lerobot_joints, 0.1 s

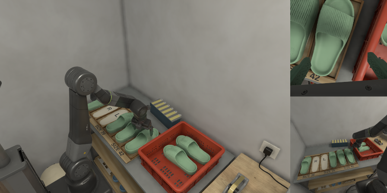R joints -7 25 102 9 43 -22, 495 13 178, 18 13 -97, 39 -92 -5, 109. Torso joints 486. Base. Camera -20 -688 1034, 51 65 -56, 78 -63 -3
{"j1.pos": -7.0, "j2.pos": 24.6, "j3.pos": 101.6, "j4.pos": 9.1, "j5.pos": 42.7, "j6.pos": -21.9, "grip.pos": 99, "t1.pos": 485.6, "forward.pos": 0.0, "left.pos": 0.0, "turn_left.pos": 0.0}

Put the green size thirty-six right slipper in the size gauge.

{"j1.pos": -0.4, "j2.pos": 27.2, "j3.pos": 97.6, "j4.pos": 13.6, "j5.pos": 45.6, "j6.pos": -40.1, "grip.pos": 96, "t1.pos": 485.6, "forward.pos": -0.1, "left.pos": 0.0, "turn_left.pos": 0.0}
